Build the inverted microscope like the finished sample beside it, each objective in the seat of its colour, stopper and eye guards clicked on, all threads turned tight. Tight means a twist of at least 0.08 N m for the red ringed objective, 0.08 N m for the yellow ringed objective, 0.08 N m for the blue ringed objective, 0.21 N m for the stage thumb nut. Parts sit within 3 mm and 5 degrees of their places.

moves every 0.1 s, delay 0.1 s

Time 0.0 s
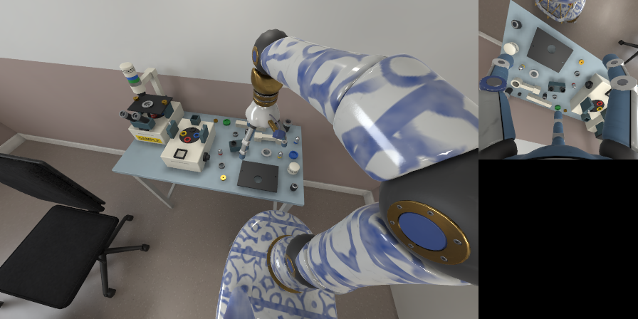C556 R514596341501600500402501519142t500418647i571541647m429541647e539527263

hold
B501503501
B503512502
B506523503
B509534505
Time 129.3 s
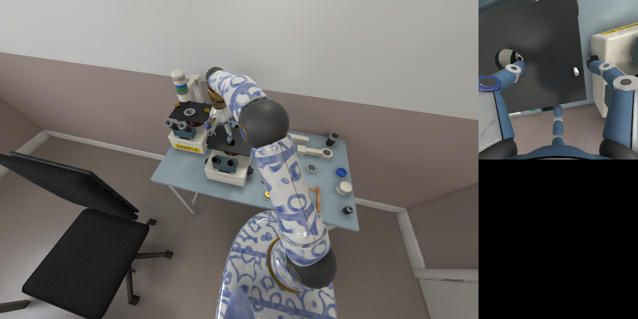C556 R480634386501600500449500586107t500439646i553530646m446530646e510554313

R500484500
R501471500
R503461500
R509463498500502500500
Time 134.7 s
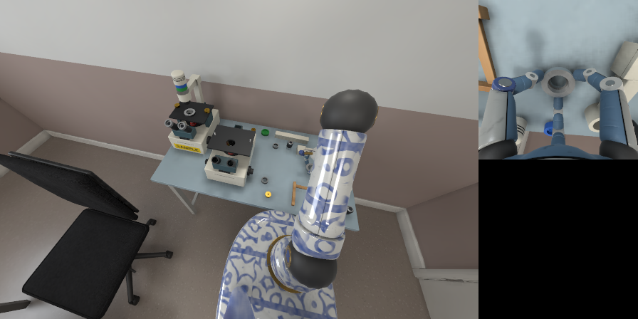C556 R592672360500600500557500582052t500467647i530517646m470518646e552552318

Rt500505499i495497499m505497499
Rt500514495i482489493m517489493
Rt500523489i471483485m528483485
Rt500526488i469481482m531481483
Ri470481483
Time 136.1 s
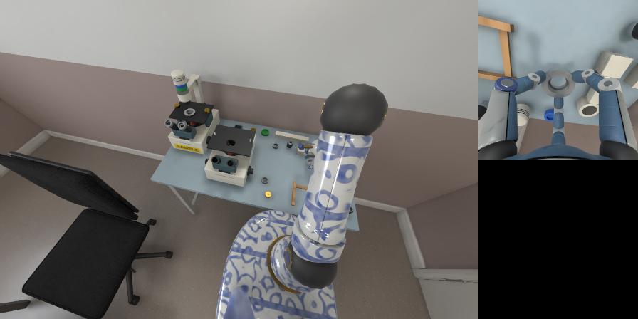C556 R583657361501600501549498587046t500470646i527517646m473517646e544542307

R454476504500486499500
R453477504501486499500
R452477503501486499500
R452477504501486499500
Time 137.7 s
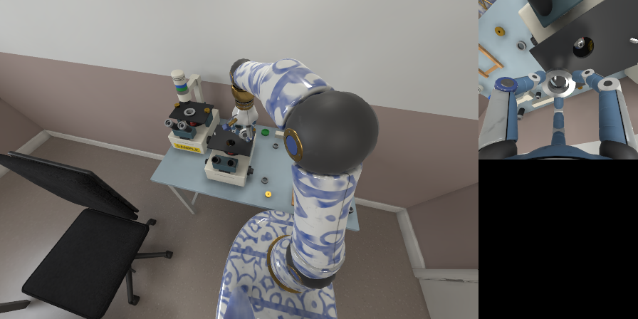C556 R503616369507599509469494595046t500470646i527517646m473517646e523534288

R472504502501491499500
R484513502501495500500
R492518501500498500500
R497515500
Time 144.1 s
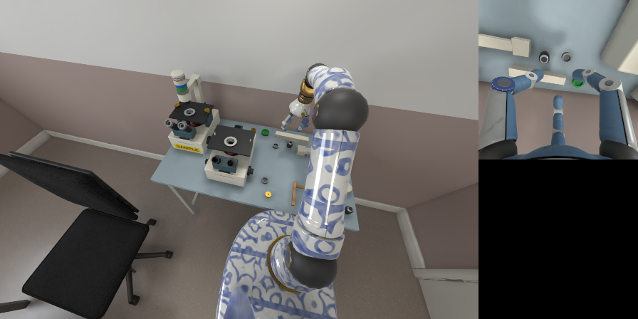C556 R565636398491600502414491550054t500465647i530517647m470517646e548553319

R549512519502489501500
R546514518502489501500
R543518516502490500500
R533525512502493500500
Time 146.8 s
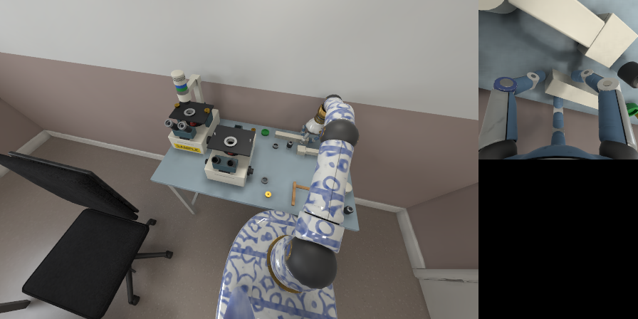C556 R594671407488599503405488528048t500468647i528516647m473516646e570585334

Rt500505500i493496500m507496500
Rt500505500i494497500m505497500
Rt500505500i496497500m504498500
Rt500505500i496498500m504498500
Rt500503498i495497498m505497498
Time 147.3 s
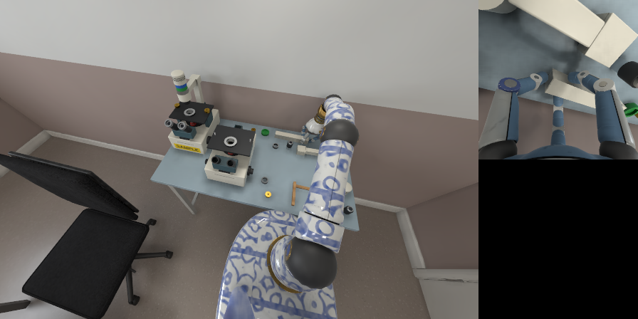C556 R594671407488599503405488528036t500473647i522513647m477513647e570585334

Rt500514494i481489491m518489491
Rt500524488i470483480m530483480
Rt500529484i465480473m536480473
Rt500521489i470485480m530485481
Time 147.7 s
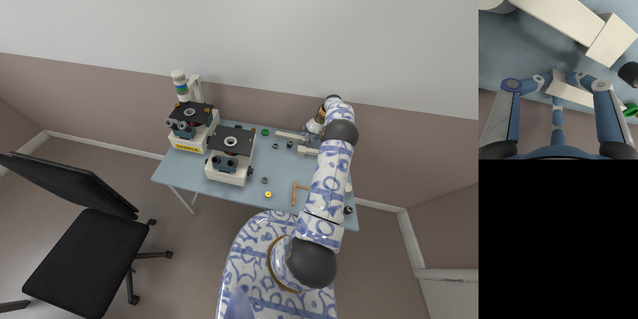C556 R594672407488599503405488528028t500478645i520510646m480510645e570585334

Rt500517491i472488483m528488483
Rt500516492i473489484m527489484
Rt500515492i474489485m526489485
R500499500t500514493
R500496500499500498500i474490486m526490486
R499491500498500495500
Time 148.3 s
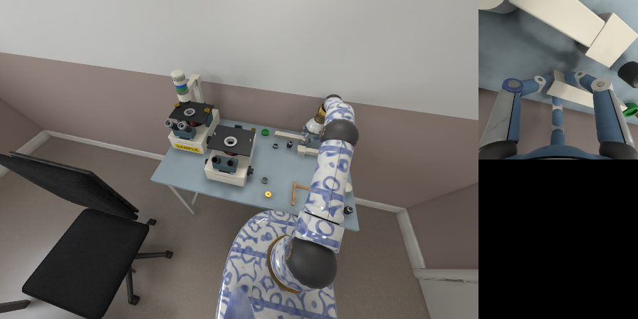C556 R594671407490599503405489528026t500480645i520509645m480510645e569585334

R497484501497500490500e479490503
R496478501496500486500
R494475501495500483500t500517491i471489482m529488483
R494475501495500482500t500519490i468487479m531487480
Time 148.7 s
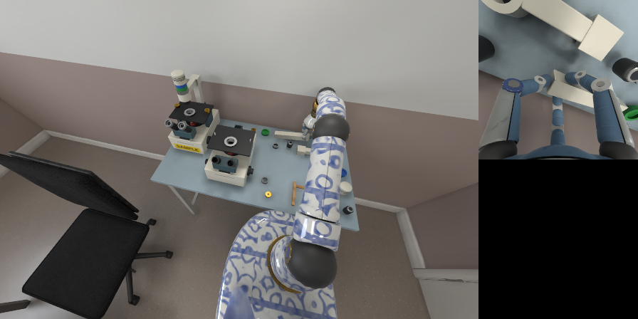C556 R594664407506600498404506528026t500480644i520509645m480510645e563582335

R493474502495500482500t500521488i465486476m534485477
R492475502495499482500
R492476503495499482500i466486477
R491477503495498482500t500520489m534486477
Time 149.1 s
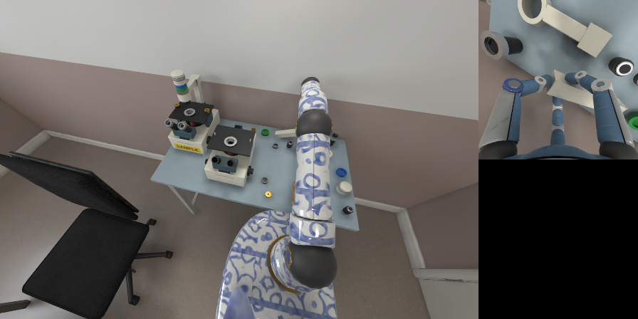C556 R591653408532594491409533526026t500481644i519510645m480510645e550579336

R491480504495496482500
R490481505496495482500i465486476m535486476
R490483505497494483500
R490485505497492484500
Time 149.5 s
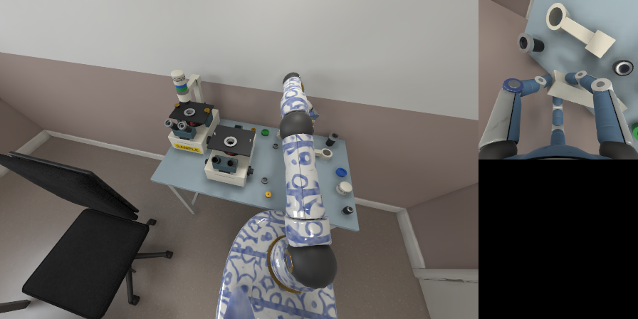C556 R588643410557582488420558518026t500481644i519510645m480510645e539581338

R491487505498490485500
R491488505499488486500t500518490
R491489504499487487500
R491490503500487487500
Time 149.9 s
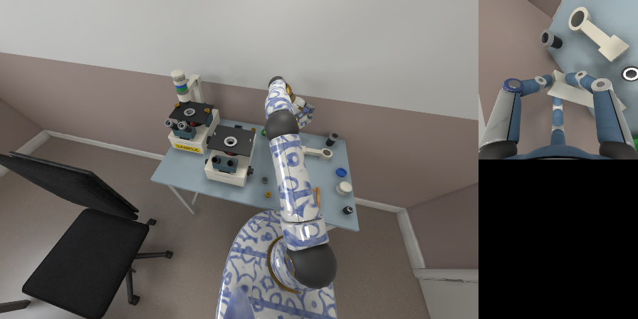C556 R584637413576565499435576502026t500481644i519510645m480510645e525578335

R491492503501486488500
R491493502501485490500
R491494501502484491500i464486474m536486475
R492494500502484491500
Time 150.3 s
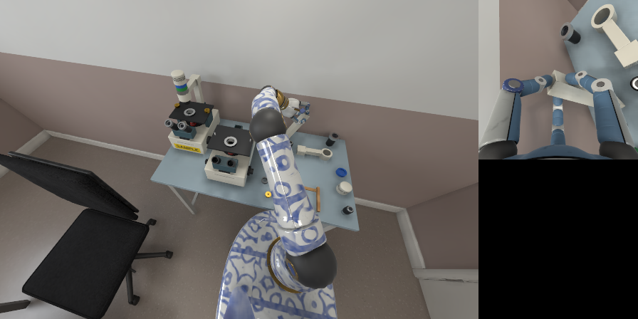C556 R581634415583553515448585492026t500482644i519510645m480511645e516573330

R492494500503485491500e473493483
R493495500503485491500i463485474m537485474
R493496499503484492500
R494496498504484493500
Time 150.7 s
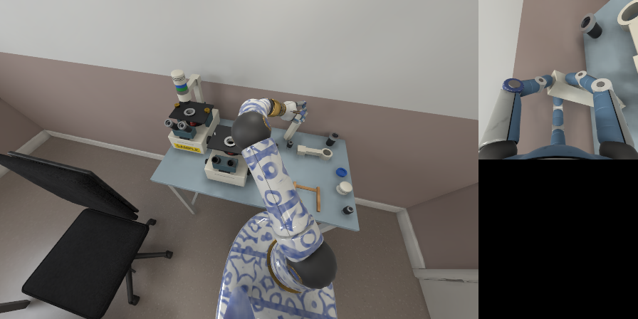C556 R577631416583540538463591484026t500482644i519510645m480511645e505569323

R495497497505484493500t500517491i463485473m537486474
R495497497505483493500
R497498496504485495500
R499498495503487496500
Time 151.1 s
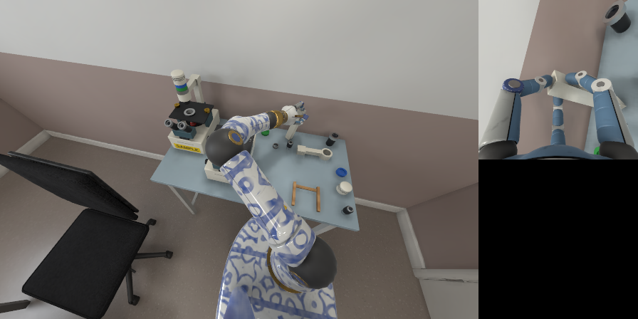C556 R575630415574529560477596482026t500482644i519510645m480511645e489576316

R499497496504487496500e463613490
R495494497505485496500t500516492i463487474
R495494499505484496500
R496497499504486497500
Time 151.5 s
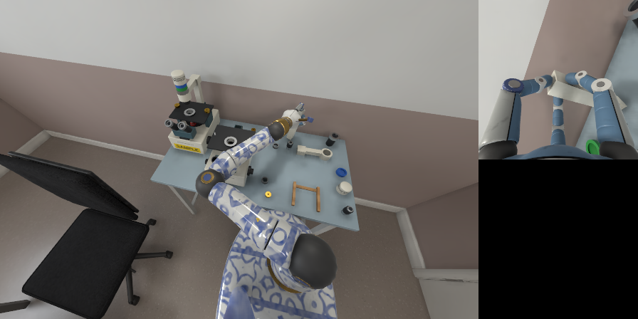C556 R573629414561522576485597483026t500482644i519510645m480511645e474618312

R498500499503490497500m536486475e509535499
R496505507498503500500e497490500
R493507511e494479501
Rt500515493i463488475
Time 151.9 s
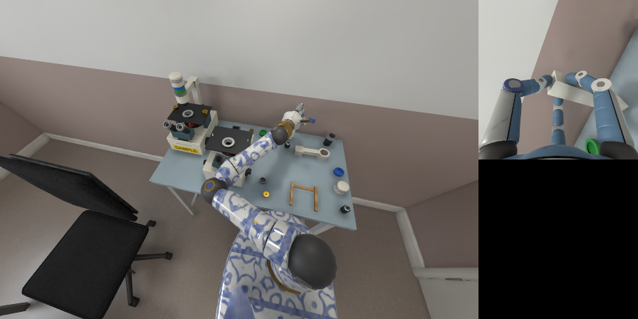C555 R572627414557520580486598485026t500482644i519510645m480511645e475630312

R497502504499501499500
hold
R497501503500499500500e499497500 B500500500
Rm537488475e498492500
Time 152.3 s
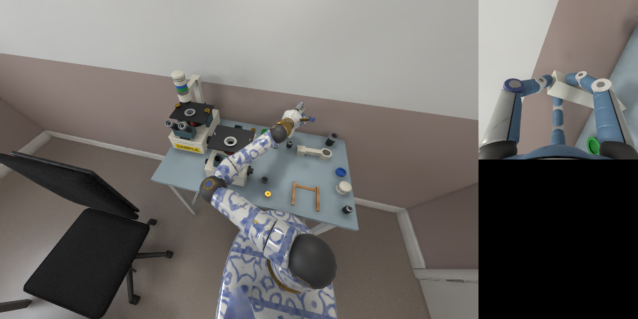C555 R573627414558520579487598485026t500482644i519511645m480511645e475627312

R498501502e497486500
Re498488500
hold
Rt500514493
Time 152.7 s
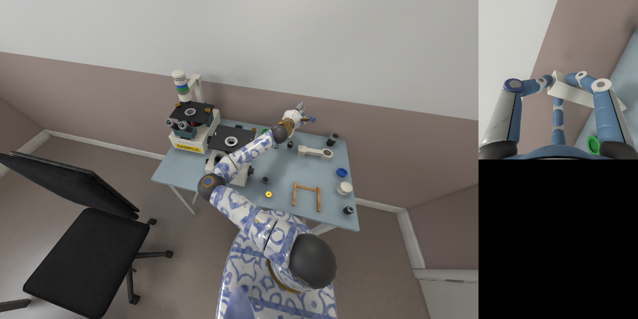C556 R573627413557520579487598485026t500482644i519511645m480511645e475624311

hold
hold
R500499500t500511495i465489477m535489478
R497496500t500510495i466490478m534490478
R491489500500501500500t500509495m534491479e495488496
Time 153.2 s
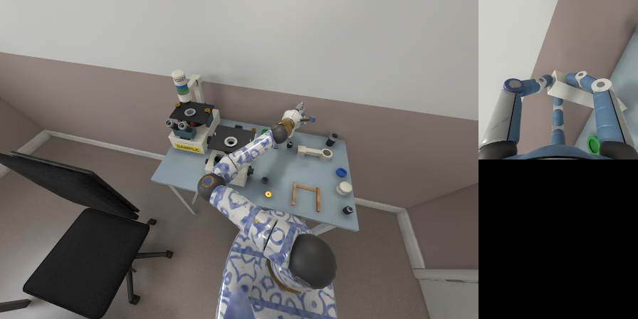C556 R572627414557520579487598485026t500482644i519511645m480511645e474623311

R485480500500502500500t500509496i467490479m533491480e491479492
R481470500500502500500
R479459498500502500500i465489477m535489477
R478451496i466490478m534490479e492451483
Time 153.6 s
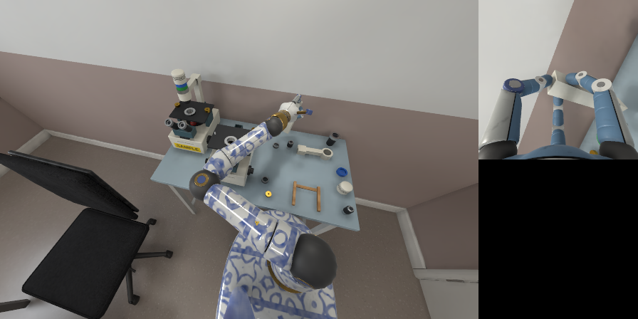C556 R565613413560520578487598485026t500481644i519511645m480511645e470605306

R481449495e496450481
R487452495t500509496m534491479e503441481
R492456495t500508496e509441481
R494462496500499500500i466491479e512448481
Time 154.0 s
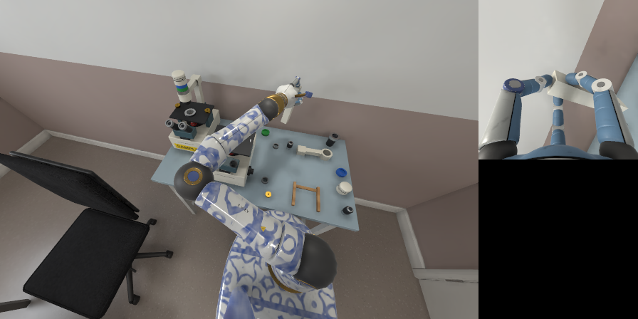C556 R559595412560520578486598486026t500481644i519511645m480511645e470588300

R496468497500498500500e512461485
R497471498e509474489
R498475498500499500500i466491478e507482492
R499482498e505488494
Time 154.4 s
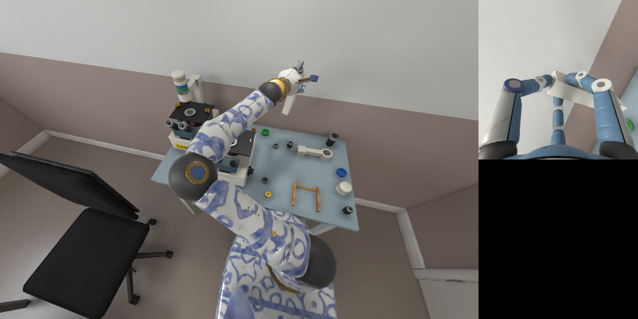C556 R557580410558520579486598485026t500481644i519511645m480511645e475569292

R499490498i465491478e503494497
Rm535491478e501497499
Ri465490477e500499500
R501500500e500500500
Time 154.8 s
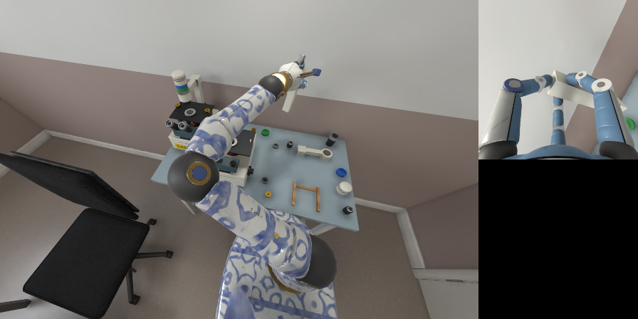C556 R556577410558520579486598485026t500481644i519511645m480511645e476567291

Re500501500
Rt500508497i465491477e500500500
Re500500500
hold
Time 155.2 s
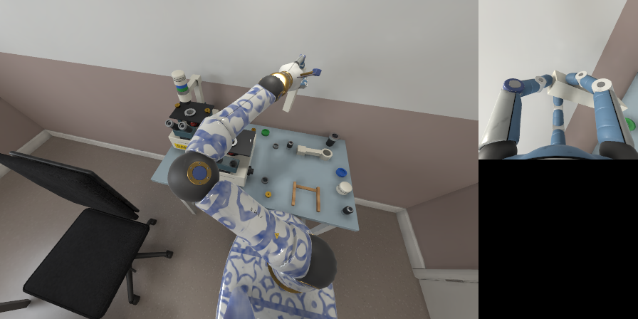C556 R557577410558520579487598485026t500481645i519511645m480511645e476567291

hold
R493500497499498499500t500507497i465491478
R484502494498495499500t500506497i466492479m534492479
R472503489496492498500i467492480m533492481
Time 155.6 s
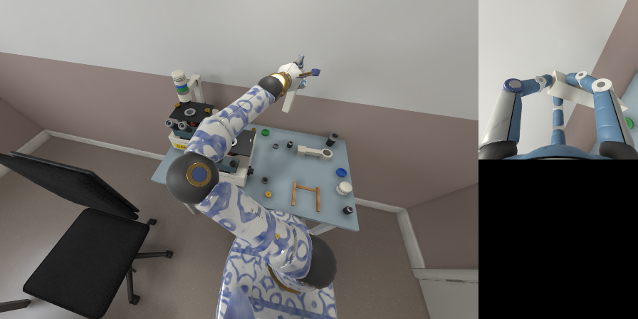C556 R553578409555521581488598483027t500481645i519511645m480512645e477564288

R462505486494490497500t500505498
R455506484494489496500
R454506483494488496500m533492480
R455506484493488497500
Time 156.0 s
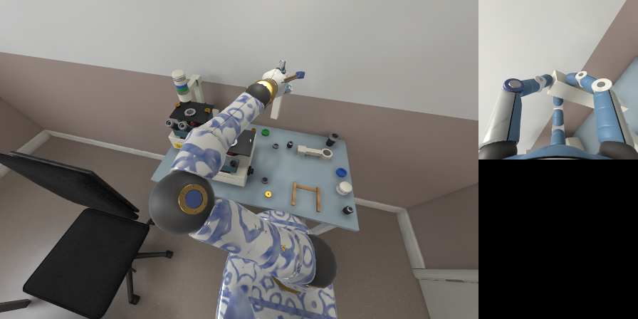C556 R537580403544525586496597475027t500481645i519511645m480511645e476560276

R457506485493489497500
R462505487495490497500m533492481
R470504489496492498500
R481503493497495499500
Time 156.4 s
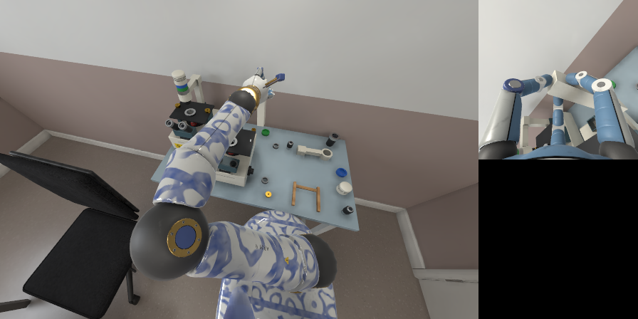C556 R518583397531530590505594466027t500481645i519511645m480511645e475558264

R489501497498497499500i468492481m532493481
R496500499
R498500499500499500500
hold
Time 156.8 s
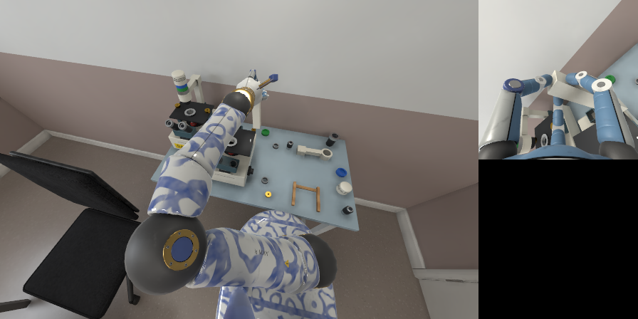C556 R514584396528532590508593465027t500481645i519511645m480512645e475558260

hold
hold
R495501503
R488502507
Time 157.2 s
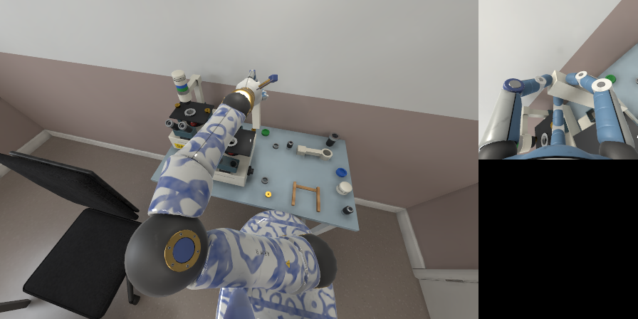C556 R513584396528532591508593465027t500481645i519511645m480512645e475558260

R477506514m533492481e485521511
R469508519500499500500e481530516
R464510522e479537519
R464512521
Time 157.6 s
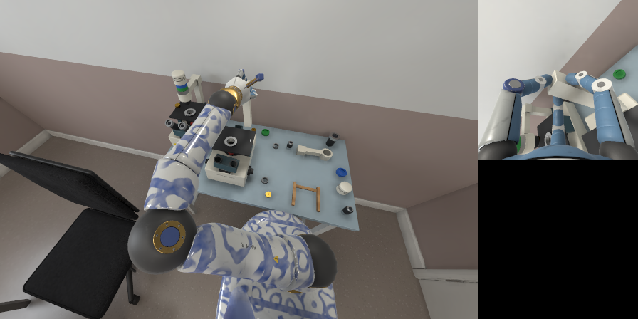C556 R500587404527532591508593465027t500481645i519511645m480511645e466572267

R476514514
R489516507501499500500
R497515502t500505498
R500514500
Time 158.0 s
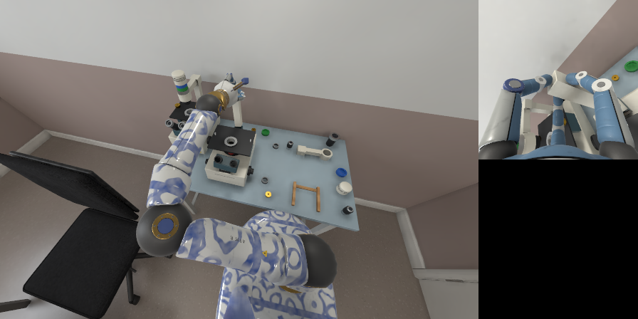C556 R493594408527531591508593465027t500481645i519511645m480511645e463580271

R500512499
R500508500m532493481
R499505502
R497502506
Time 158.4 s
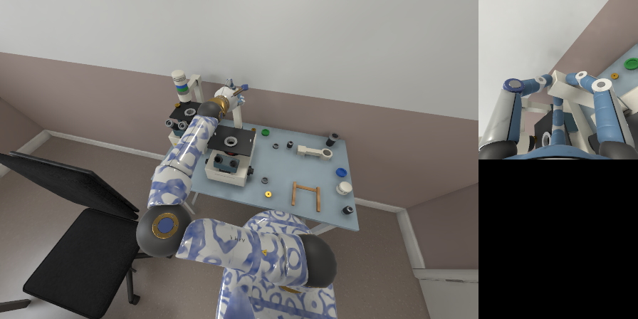C556 R493599409527531591508593465027t500481645i519511645m480512645e463580271

R496501508m533492481
R496500508i467492480
R500501501503500502500
R503502492506500503500
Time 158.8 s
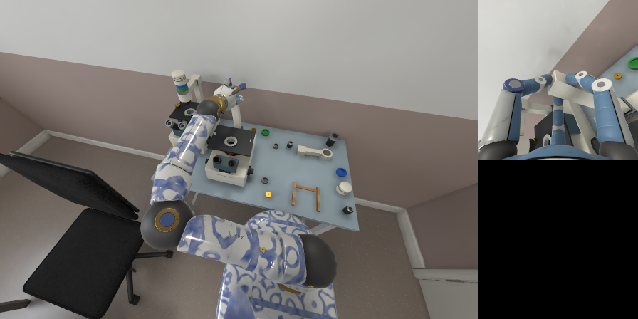C556 R492599412527531591508594466027t500481645i519511645m480512645e462583274

R506503488507500504500m532492481
R507504488507500504500i468493481
R509506488506500503500
R508507486506501503500t500505498
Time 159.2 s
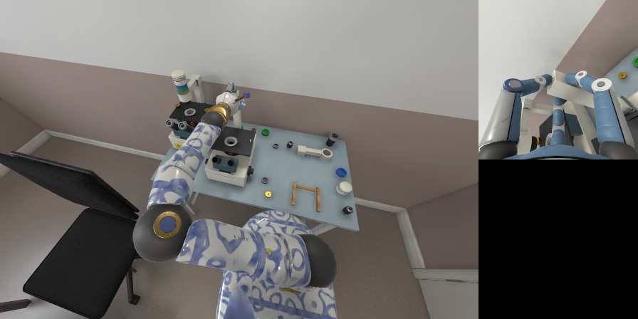C556 R494600407525522594503597476027t500480645i520510645m480511645e465575269

R507509486506501504500i467493481
R506510488505500503500t500507497i465491478m535491479
R505510493503500502500i465491477m535491478
R502511498501500501500t500507497i466492479m534492479
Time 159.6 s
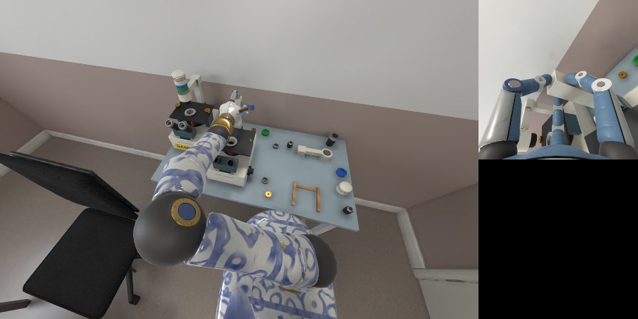C556 R497604401524515596498599485027t500481645i519511645m480511645e473560267

R500511499i465491478m535491478
R501510499t500508497i464491477
R501506499i464490476m536491477
Ri465491477
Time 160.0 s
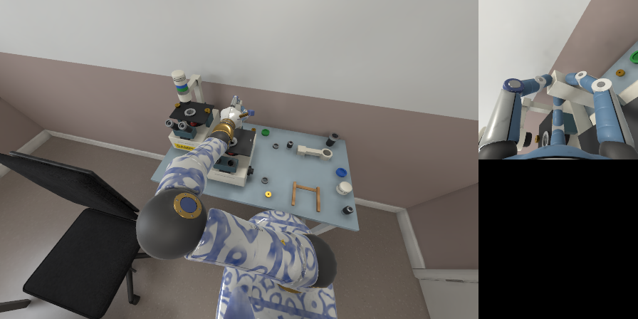C556 R497608401524515596497599486026t500481645i519511645m480511645e474561269

R501501500
Rt500507497i465492478m535492478
Rt500505498i473490484m527490484
Rt500502499i490498496m510498496
R500501500t500499500i500501500m500501500
Ri501502500m500502500
Rt500499500i501502500m500502500
Rt500498500i501502500m499502500
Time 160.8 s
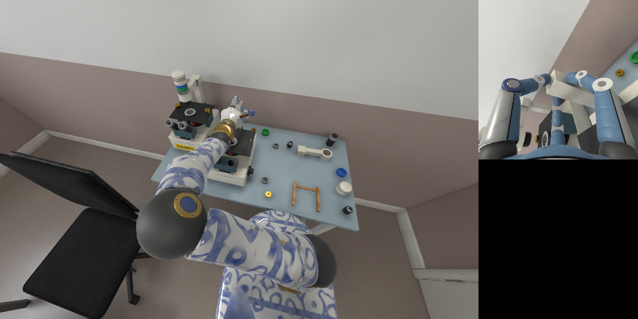C556 R497609401524515596497599485031t500478645i522511646m478511646e474561269

Rt500493500i504504500m496504500
Rt500487501i509507501m490507501
Ri508505501m492506501
Rt500494501m496503501
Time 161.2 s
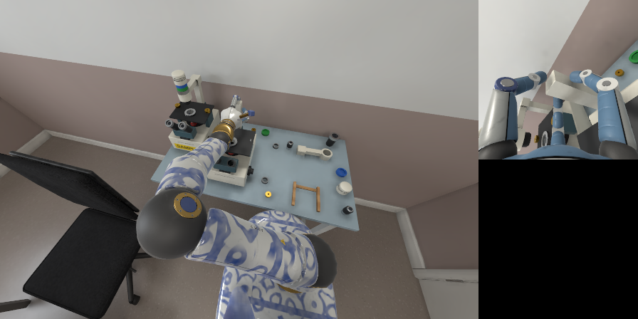C556 R497609401524515596497599485048t500468646i527516646m471516646e474561269

hold
hold
hold
hold
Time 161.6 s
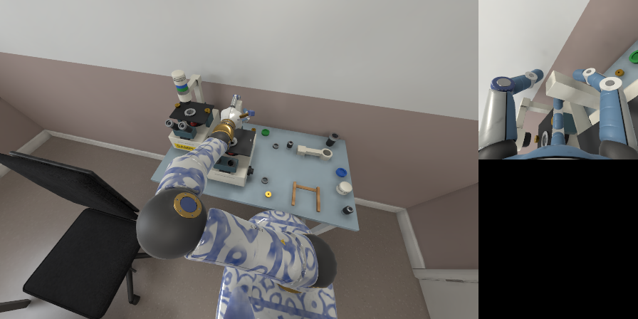C556 R497609401524515596497599485054t500465647i530518646m469518647e474561269

hold
hold
hold
hold
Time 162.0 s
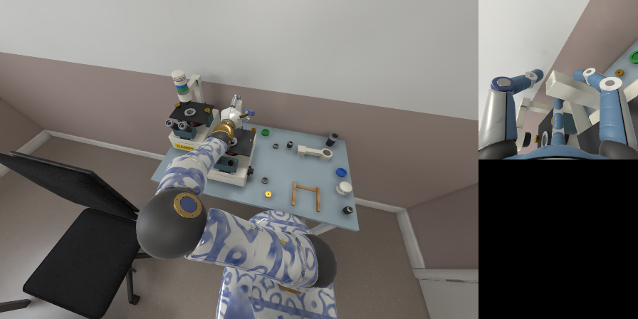C556 R497609401524515596497599485054t500465647i530518646m469518647e474561269

hold
hold
R500493500
R500484500
R501471500e503494489
